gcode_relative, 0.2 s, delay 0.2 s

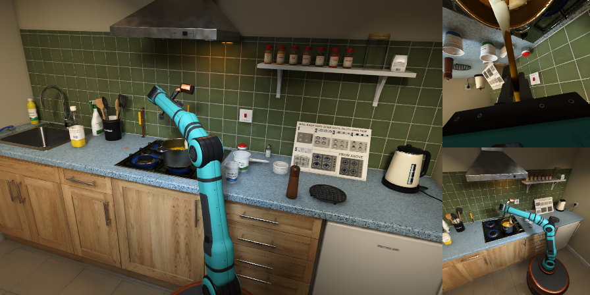R 459 560 297, 70 -37 -62, 44 90 -4, 13. Base. Camera -687 -525 720, 75 56 -36, 60 -80 3

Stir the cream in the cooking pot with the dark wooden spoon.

G91 G1 X1.6 Y27.1 Z-1.7 A4.6 B-0.2 C-0.7 S0.2
